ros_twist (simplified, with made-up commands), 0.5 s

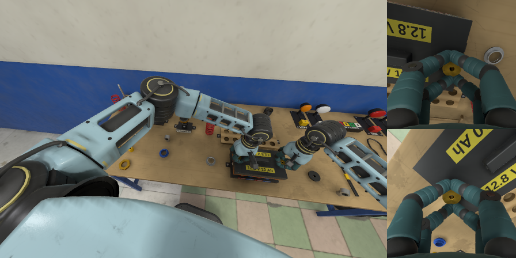R 444 -278 908, 0 -1 -100, 52 85 -1, 0, tips 19 -6 131, 19 5 131, -19 6 129, -19 -1 129. L 407 -94 906, 0 0 -100, -37 93 0, 0, tips 19 2 129, 19 -5 131, -19 -2 129, -19 5 131. Base. Camera 125 21 1446, 55 19 -81, 32 -95 0

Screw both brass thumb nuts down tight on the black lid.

right_twist: {linear: {x: 0.002, y: -0.002, z: 0.000}, angular: {x: 0.00, y: 0.00, z: -0.01}}
right_gripper: {position: 0.000}
right_thumb: {thumb_x: 0.000, thumb_y: 0.000, thumb_z: 0.000}
right_index: {index_x: 0.000, index_y: 0.000, index_z: 0.000}
right_middle: {middle_x: 0.000, middle_y: 0.000, middle_z: 0.000}
right_ring: {ring_x: 0.000, ring_y: 0.000, ring_z: 0.000}
left_twist: {linear: {x: 0.001, y: 0.000, z: 0.000}, angular: {x: 0.00, y: 0.00, z: 0.00}}
left_gripper: {position: 0.000}
left_thumb: {thumb_x: 0.000, thumb_y: 0.000, thumb_z: 0.000}
left_index: {index_x: 0.000, index_y: 0.000, index_z: 0.000}
left_middle: {middle_x: 0.000, middle_y: 0.000, middle_z: 0.000}
left_ring: {ring_x: 0.000, ring_y: 0.000, ring_z: 0.000}
cmd_vel: {linear: {x: 0.000, y: 0.000}, angular: {z: 0.000}}
